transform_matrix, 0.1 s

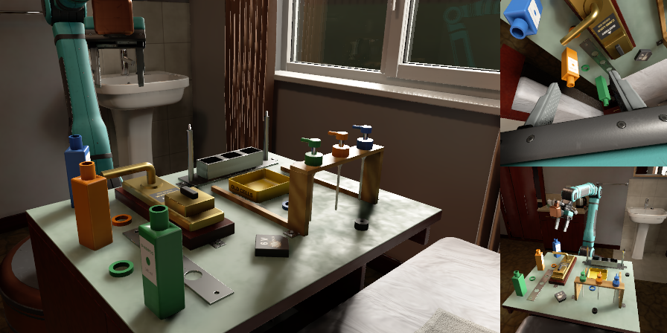R 472 -112 267, 40 -21 -89, 47 88 0, 69. Camera 1263 -513 386, -68 65 -33, 69 73 1
matrix: -0.786 0.472 0.399 0.472 0.422 0.882 -0.210 -0.112 -0.451 0.004 -0.892 0.267; gripper: 0.069

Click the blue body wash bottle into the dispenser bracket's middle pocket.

matrix: -0.658 0.594 0.464 0.446 0.482 0.805 -0.346 -0.134 -0.579 -0.004 -0.815 0.239; gripper: 0.063
